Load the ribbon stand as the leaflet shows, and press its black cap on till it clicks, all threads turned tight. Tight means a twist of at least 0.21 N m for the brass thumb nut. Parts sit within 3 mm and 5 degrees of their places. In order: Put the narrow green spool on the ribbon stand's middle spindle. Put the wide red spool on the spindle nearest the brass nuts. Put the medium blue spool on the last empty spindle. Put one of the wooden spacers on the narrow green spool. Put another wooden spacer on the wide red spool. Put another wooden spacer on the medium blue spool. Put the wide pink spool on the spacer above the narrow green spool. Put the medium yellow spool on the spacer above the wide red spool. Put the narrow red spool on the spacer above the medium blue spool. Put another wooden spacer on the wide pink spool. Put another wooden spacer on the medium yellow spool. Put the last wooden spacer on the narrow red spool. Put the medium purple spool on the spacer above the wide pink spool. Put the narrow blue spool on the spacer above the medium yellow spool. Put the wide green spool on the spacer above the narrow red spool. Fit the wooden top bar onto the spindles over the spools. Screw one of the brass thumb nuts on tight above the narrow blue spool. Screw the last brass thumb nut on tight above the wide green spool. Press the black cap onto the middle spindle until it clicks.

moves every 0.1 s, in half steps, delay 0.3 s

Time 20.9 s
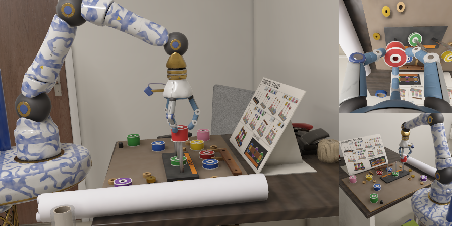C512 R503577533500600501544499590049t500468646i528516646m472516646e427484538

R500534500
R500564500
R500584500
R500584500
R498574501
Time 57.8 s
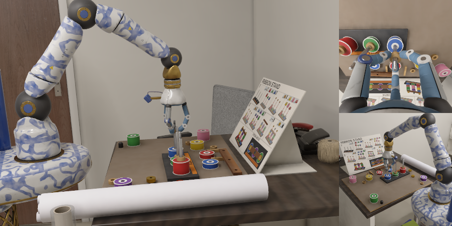C512 R499590576499600502544499590023t500481646i516509646m483510646e432487551

R499520498t500505498i494496497m506497498
R500508500t500502499i498499499m502499499
Rt500499500i501500500m499500500
Rt500499500i501501500m499501500
Rt500498500i502501500m498501500
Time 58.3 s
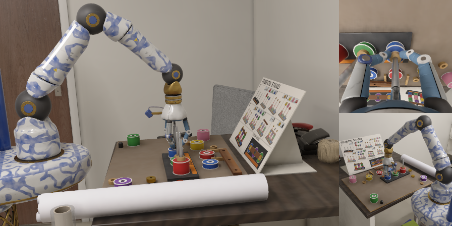C512 R499603575499600502544499590023t500481646i516509646m482510646e438491552

Rt500497500i502501500m498501500
Rt500495500i505503500m496502500
Rt500495500m497502500
hold
Ri502501500
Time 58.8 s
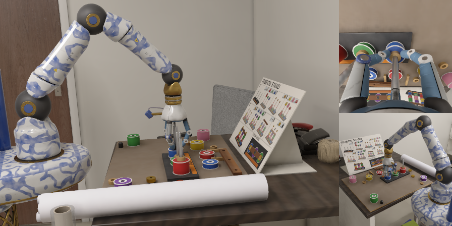C512 R499603575499600502544499590029t500478646i519511646m480511646e438491552

R500498500m499501500
R500484500
R500464500
R500436500
R500414500
R502402503
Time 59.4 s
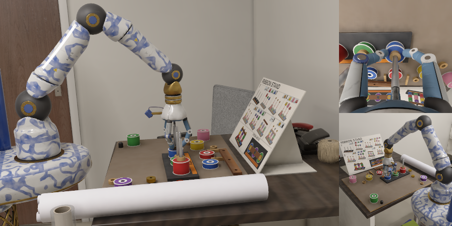C512 R499601576499600502544499590037t500473646i523513646m477513646e437490552

R507402512t500497500i503502500m497502500
R519420536500500500500t500491500i508504500m492504500
R529448560500500497500t500486500i512507500m488507500
R539486576502500496500t500487500i512507500m489507500
R543516585505500494500
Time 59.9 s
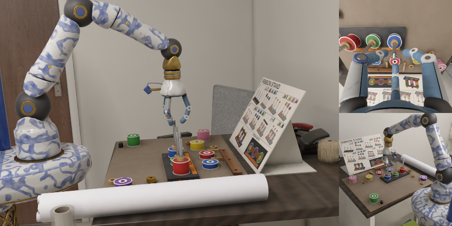C512 R499578577500600502544498590039t500473646i524514646m476514646e428484551

R542534588504500492500m496502500
R541540586504500492500
R541542586506500491500
R542544584506500491500
R541544586504500492500
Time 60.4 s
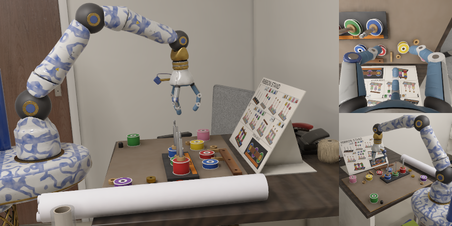C512 R509575597504600504544495590069t500458646i537521646m464521646e437491560

R541544586504500492500
R542542584506500491500
R539540580506500491500
R534538570504500492500
R526532553
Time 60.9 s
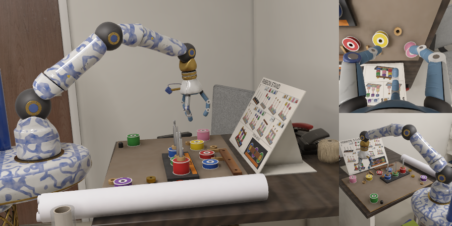C512 R521587621510599507543489590070t500457646i537522646m463521646e448506573

R515524531
R508518514
R504508505
hold
hold
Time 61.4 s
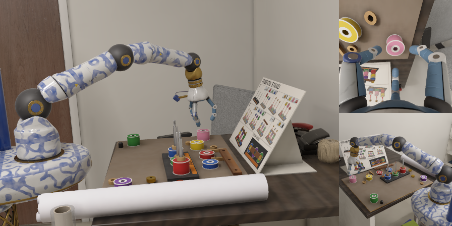C512 R529597638514599510543485589070t500457646i537522646m463521646e454525585

R500512500
R503526500500500497500
R503538500
R500544500t500503500i498499500m502499500
R500538500t500505500i496498500m504498500
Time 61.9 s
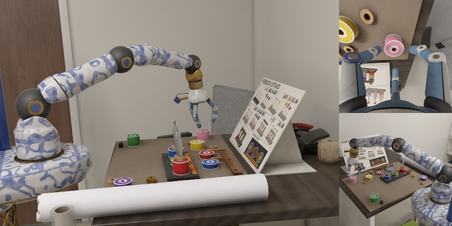C512 R529598638514598510542485589070t500457646i537522646m463521646e454525585

R499526498
R499512498i496498500m504498500
R500502500t500507499i491495498m509495498
Rt500502500i498499500m502499500
Rt500502500i499499500m501499500
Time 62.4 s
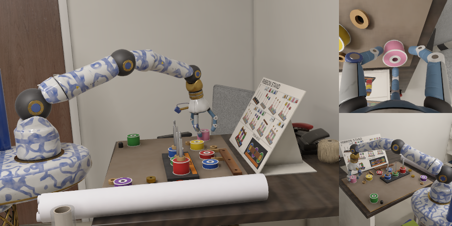C512 R529609638515598510542484589062t500462646i534520647m466520646e455528586

Rt500502500i498499500m502499500
Rt500507498i492495498m509495498
Rt500511497i486492496m514492496
R499496498t500512497i485491495m515491495
R499484496t500511497m513492495
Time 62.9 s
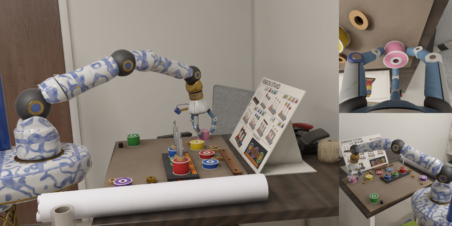C512 R529609638516598510542484589054t500465646i530518646m470518646e455528586

R496470488
R487454465
R479440441
R473438423500500503500
R470444418
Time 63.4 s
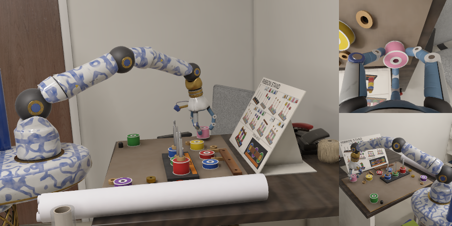C512 R528604636516598510542484589051t500466646i529517646m472517646e454525584

R470448415
R470448413
R469450411
R468450412
R468452412
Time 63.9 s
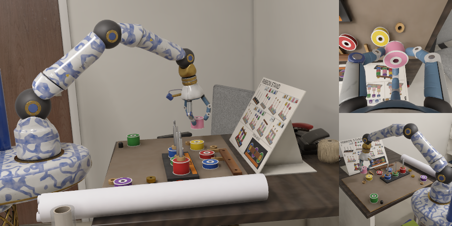C512 R520587612516598510542484589051t500466646i529516646m472517646e444499567

R469454411
R469456411
R469456411
R470458408
R470462408
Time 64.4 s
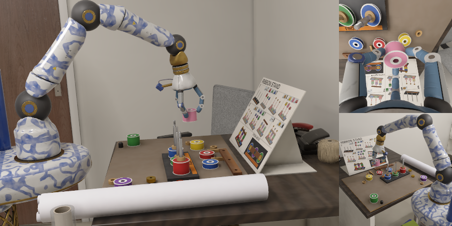C512 R513575590516598510542484589051t500466646i529516646m472517646e433487555

R468470407
R468482409
R474500425i486493495m512491496
R481518444
R489524468
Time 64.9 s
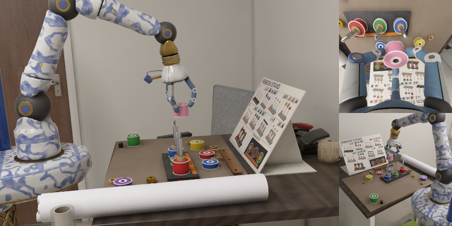C512 R503565562516598510542484589051t500466646i529516646m472517646e417478545

R496520488
R499512498
hold
hold
hold
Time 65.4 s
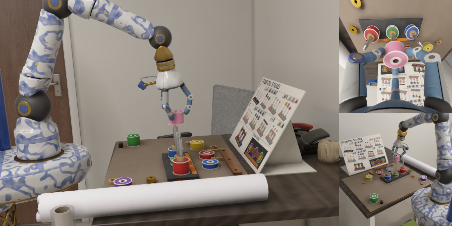C512 R501570554515598510542484589051t500466646i529517646m471516646e415478543

R500500500
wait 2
R500506500
R503516500497500500500
R503528500
R500534500
R499528498
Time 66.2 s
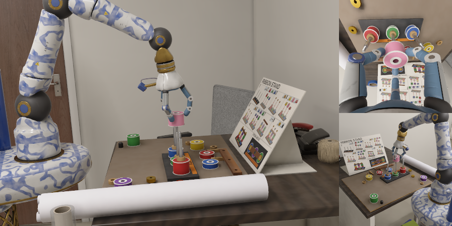C512 R501571554515598510542485589051t500466646i529517646m471516646e416478543

R499518498
R500508500
R500502500
Ri487492496
hold
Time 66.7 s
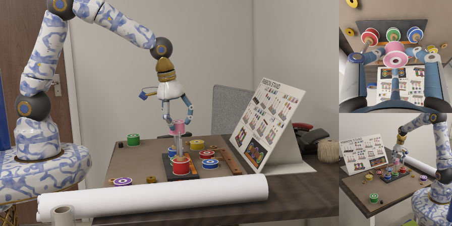C512 R501579554515598509542486589051t500466646i529517646m471516646e419479543

R500500500
R500510500
R500526500
R500548500
R500564500
R500562500
R499552498
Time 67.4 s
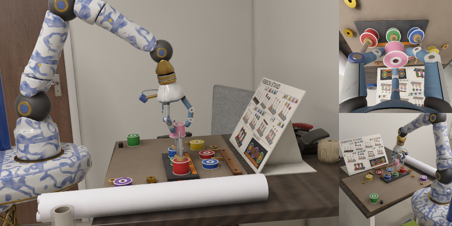C512 R501582554515598509542486589051t500466646i529517646m471516646e420480543

R497536500
R498520501t500508498i490493497m510494497
R501508502500498500500t500503499i497498499m503498499
R500502500t500499500i500501500m499500500
R500500500500500500500t500499500i501501500m499501500
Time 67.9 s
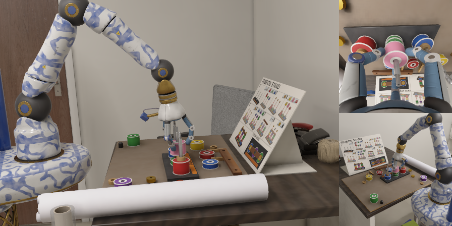C512 R501597554515598509543486589051t500466646i529517646m471516646e428484542

Rt500498500i501501500m498501500
Rt500498500i502501500m498501500
Rt500495500i504502500m496503500
Rt500496500i504502500m496503500
hold
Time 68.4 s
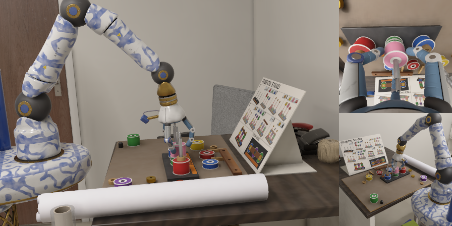C512 R501598554515598509542486590056t500463646i531518646m469518646e429484542

Ri502501500
R500496500
R500482500
R500462500
R501432504
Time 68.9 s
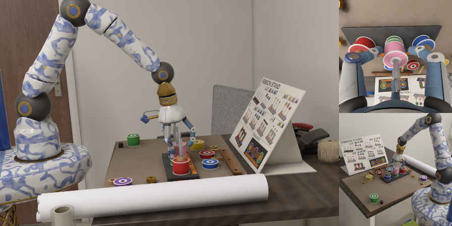C512 R501598554515598509542486590065t500459646i535520646m465520646e429484542

R504410512t500498500i502501500m498501500
R513408531
R520422550
R528460571498500504500
R534502587496500505500e548526522
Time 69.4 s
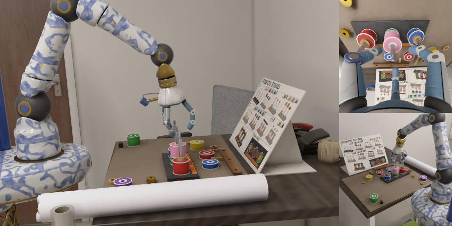C512 R502581556515598509542486590067t500459646i536521646m464521646e421480543

R536536590498500507500
R534554587496500508500
R532562583496500508500
R532566583496500508500
R532566581496500508500
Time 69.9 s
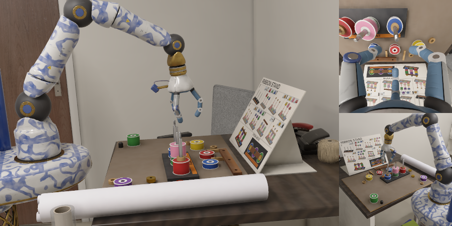C512 R510578578510599506543490590069t500458646i537521646m463521646e429485549

R530566577496500508500
R525560568498500507500
R520550555
R513534535500500500500
R509522518
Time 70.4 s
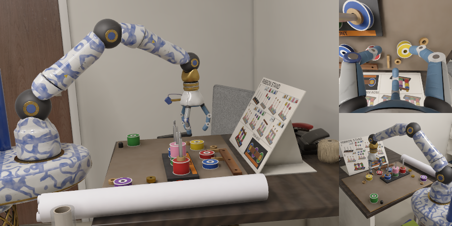C512 R517596600501600501543499590069t500458646i537521646m463521646e448502563

hold
R501502502
hold
hold
hold
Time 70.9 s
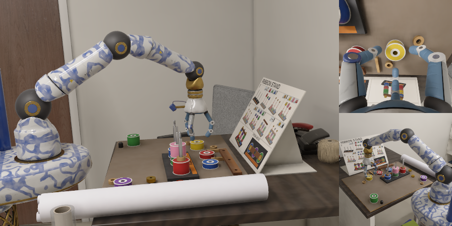C512 R520604607500600501543499590069t500458646i537521646m463521646e453512569

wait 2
R500512497
R499526496t500502500i498499500m502499500
R499530498t500501500
R499526498t500506499i493496499m507496499
R499514498t500503500i497498500m503498500
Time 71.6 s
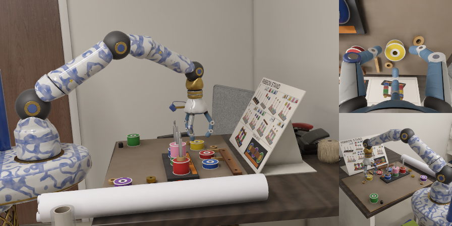C512 R520605607500600501543499590069t500458646i537521646m463521646e454512569

R500504500t500504499i495497499m505497499
Rt500500501i501500501m499500501
Rt500504501i497498501m503498501
hold
Rt500505500i496498500m504498500
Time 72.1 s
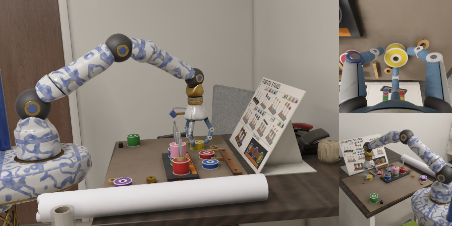C512 R520610607500600501543499590057t500463646i531518646m469518646e455515569

Rt500501500i499500500m501499500
Rt500504498i494497498m506497498
Rt500509497i488493496m512493496
Rt500512496i484491494m516491494
hold
R499490498
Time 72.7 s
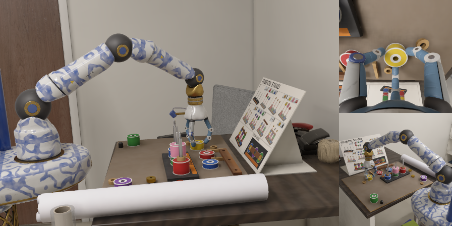C512 R520610607500600501543499590052t500466647i530517647m470517647e455514569

R499476496
R497456482
R490438460
R483428440
R481430427
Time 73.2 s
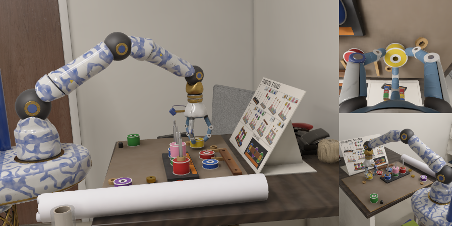C512 R520605605500600501543499590049t500468646i528516646m472516646e453511568

R481436420
R478442417
R477444415
R478446412
R478448409
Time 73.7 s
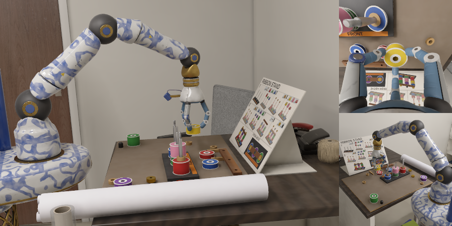C512 R516588587501600501543498590049t500468646i528516646m472516646e445499558

R478450409
R478452409
R477456408
R477462405
R477470405
